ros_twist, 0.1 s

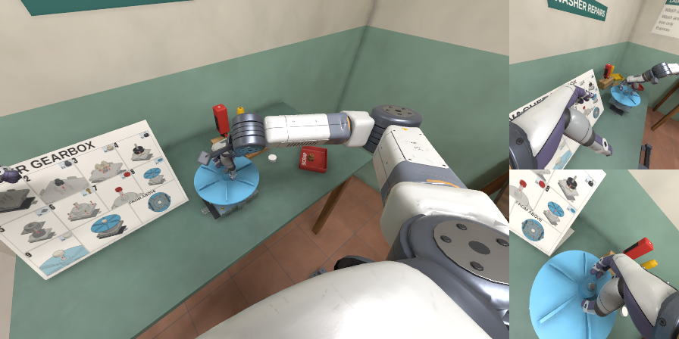R 516 -146 147, 0 0 -100, 98 18 0, 55, tips 15 12 124, 24 81 125, 6 82 125, -10 40 65, -22 39 59. L 479 279 328, -32 -66 -68, -87 49 -7, 96, tips 15 12 123, 21 -104 125, 4 -106 125, -13 -107 122, -28 -104 102. Base. Head -28 48. Camera 120 -37 597, 59 -31 -74, -47 -88 0

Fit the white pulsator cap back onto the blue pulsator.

right_twist: {linear: {x: 0.049, y: -0.121, z: 0.081}, angular: {x: 0.01, y: 0.02, z: -0.26}}
right_gripper: {position: 0.051}
right_thumb: {thumb_x: 0.001, thumb_y: 0.047, thumb_z: 0.000}
right_index: {index_x: 0.001, index_y: -0.023, index_z: 0.002}
right_middle: {middle_x: 0.000, middle_y: -0.019, middle_z: 0.000}
right_ring: {ring_x: 0.000, ring_y: 0.000, ring_z: 0.000}
right_little: {little_x: 0.000, little_y: 0.000, little_z: 0.000}
left_twist: {linear: {x: 0.000, y: 0.000, z: 0.000}, angular: {x: 0.00, y: 0.00, z: 0.00}}
left_gripper: {position: 0.096}
left_thumb: {thumb_x: 0.000, thumb_y: 0.000, thumb_z: 0.000}
left_index: {index_x: 0.000, index_y: 0.000, index_z: 0.000}
left_middle: {middle_x: 0.000, middle_y: 0.000, middle_z: 0.000}
left_ring: {ring_x: 0.000, ring_y: 0.000, ring_z: 0.000}
left_little: {little_x: 0.000, little_y: 0.000, little_z: 0.000}
cmd_vel: {linear: {x: 0.000, y: 0.000}, angular: {z: 0.00}}
head: {pan: 0.00, tilt: 0.00}
